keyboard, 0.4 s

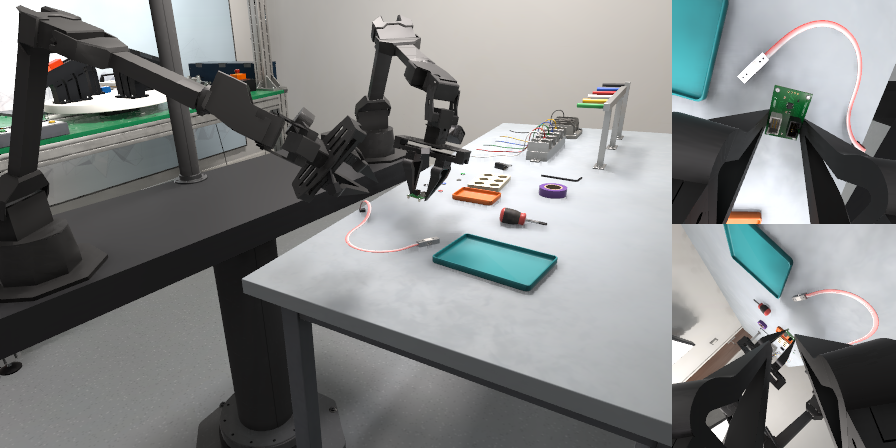R 40 253 788, 70 56 44, -66 74 10, 23. L 155 326 930, -21 97 -8, -80 -13 59, 29. Camera 413, -2 38 92, 100 5 0

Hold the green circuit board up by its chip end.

R> d43 f1 w40 k4 q13 l6 x7 L> a5 r25 s19 k6 e8 j11 x5
